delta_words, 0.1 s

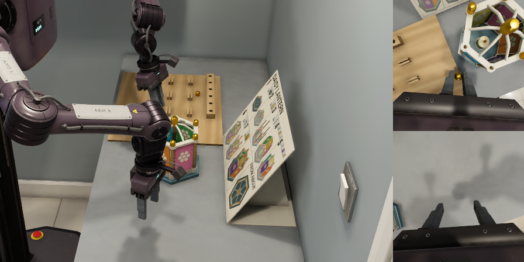R -81 1028 1148, -1 100 0, -37 0 -93, 64. L -76 972 1557, 23 97 -12, -46 0 -89, 16. Base. Camera 1123, 2 57 82, 100 -4 0

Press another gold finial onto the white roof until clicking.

R right 0 L left 8 up 16 near 42 tipleft 1 close 16 B500500500
